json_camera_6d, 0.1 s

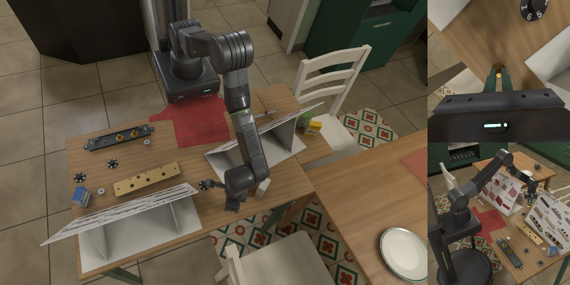R 64 232 975, -5 53 85, 15 -83 53, 11. Base. Camera 1770, 4 -54 -84
{"arm": {"position": [0.064, 0.232, 0.975], "rotation": [-0.987, -0.155, 0.040, 0.153, -0.832, 0.533], "gripper": 0.011}, "base": [0.000, 0.000, 0.000]}

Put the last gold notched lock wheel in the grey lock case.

{"arm": {"position": [0.063, 0.231, 0.974], "rotation": [-0.987, -0.155, 0.041, 0.153, -0.832, 0.534], "gripper": 0.000}, "base": [0.000, 0.000, 0.000]}
